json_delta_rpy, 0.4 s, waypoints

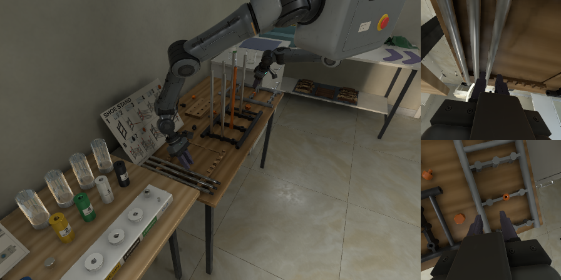R 597 -217 138, 36 -5 -93, 38 -90 19, 40. L 243 479 62, -43 -25 -87, 50 -87 0, 24. Base. Camera -514 846 862, 66 -42 -62, -54 -84 0

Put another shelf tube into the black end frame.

{"left": {"position": {"x": -22.6, "y": -6.9, "z": -36.0}, "rotation": {"roll": 0.0, "pitch": 0.0, "yaw": 0.2}}, "base": {"forward": 0.0, "left": 0.2, "turn_left": 0.0}}
